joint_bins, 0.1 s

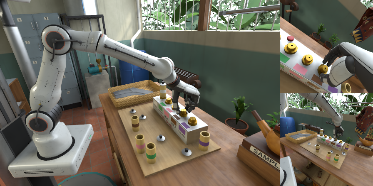R joints -7 20 96 10 33 -36, 718 131 134, 0 0 -100, 93 36 0, 39, tips 21 36 177, 33 97 178, 9 97 178, -14 57 94, -31 55 85. Torso joints 434. Base. Camera 518 -566 568, -3 91 -42, 100 0 -7

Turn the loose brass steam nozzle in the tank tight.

132 131 123 140 141 95 73 128 128 128 128 128 128 128 128 128 128 128 128 128 128 128 128 128 128 128
